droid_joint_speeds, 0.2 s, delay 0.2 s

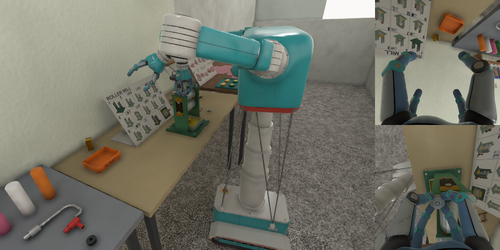R joints 90 17 -73 87 -91 89 -31, 401 43 246, 1 0 -100, 47 -88 1, 21, tips 0 -17 123, 17 0 122, 0 17 122, -17 0 122. L joints 97 68 -84 126 -127 80 -130, 522 241 381, 76 13 -63, -56 62 -55, 103, tips 0 59 123, 59 0 123, 0 -58 124, -59 0 123. Torso joints 488. Base. Camera 98 994 619, 26 -83 -49, -96 -26 -6

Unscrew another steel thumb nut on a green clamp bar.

[0.02, 0.01, -0.02, 0.00, 0.02, -0.02, -1.99, 0.95, 0.000, 0.000, 0.000, 0.000, 0.000, 0.000, 0.000, 0.000, 0.000, 0.000, 0.000, 0.000, 0.00, 0.00, 0.00, 0.00, 0.00, 0.00, 0.00, 0.18, 0.000, 0.000, 0.000, 0.000, 0.000, 0.000, 0.000, 0.000, 0.000, 0.000, 0.000, 0.000, 0.000, 0.000, 0.000, 0.00]
